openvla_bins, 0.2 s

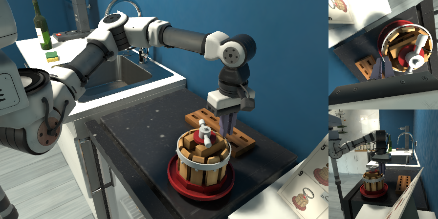R 170 57 670, 2 84 53, -92 22 -31, 9. Base. Camera 568, 0 -84 -54

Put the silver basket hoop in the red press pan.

128 108 117 128 128 128 22 128 128 128
